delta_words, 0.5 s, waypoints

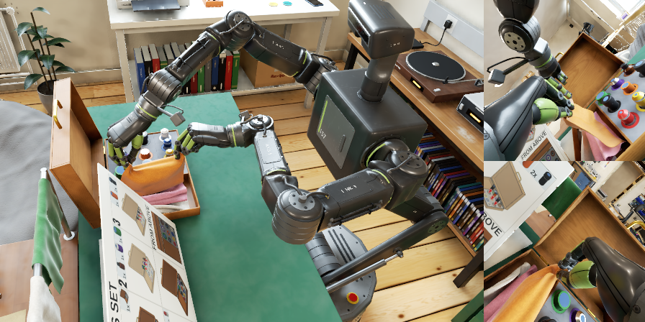R -240 716 714, -10 99 -9, -80 -14 -58, 0, tips 16 42 125, 24 50 126, 6 49 126, -10 43 56, -22 41 51. L -106 710 755, -64 73 -22, 76 65 -6, 0, tips 16 -43 126, 25 -51 126, 7 -50 127, -10 -43 56, -22 -42 51. Base. Camera 1635, 5 69 72, 100 -8 0

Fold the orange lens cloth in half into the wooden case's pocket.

R right 8 down 24 near 24 tipnear 3 cw 2 tipright 3t501516494i497492496m499493496r500500500l501499501 L right 6 down 23 near 23 tipright 3t501481493i497510496m499510494r500500500l500500500 B500500500
